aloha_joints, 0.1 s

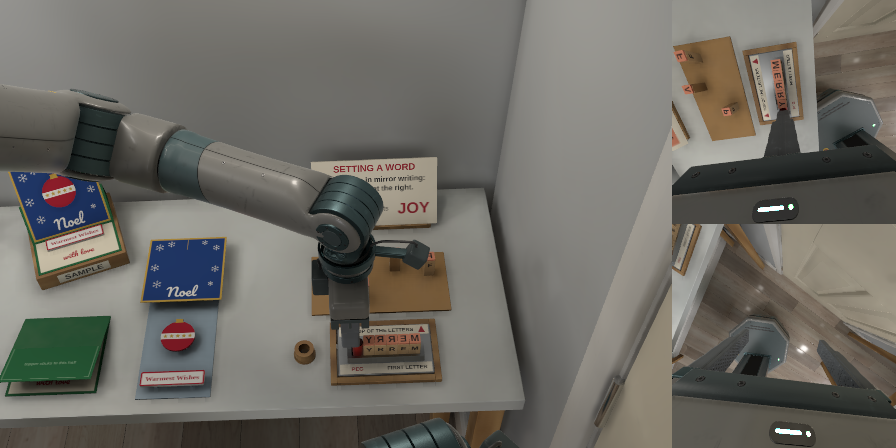R joints 44 41 -64 134 -120 107 -99, 404 -179 228, 0 0 -100, 0 -100 0, 128. L joints 36 31 -60 95 46 -90 26, 540 187 61, 0 0 -100, -44 -90 0, 0. Torso joints 906. Base. Camera 272 -355 1007, 28 59 -76, 89 -46 -3
[0.633, 0.543, -1.046, 1.665, 0.801, -1.569, 0.448, 0.00, 0.766, 0.707, -1.112, 2.339, -2.090, 1.874, -1.734, 1.00, 0.906, 0.000, 0.000, 0.000]

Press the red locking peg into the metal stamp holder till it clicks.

[0.623, 0.534, -1.052, 1.633, 0.788, -1.542, 0.434, 0.00, 0.767, 0.707, -1.112, 2.334, -2.089, 1.873, -1.737, 1.00, 0.906, 0.000, 0.000, 0.000]
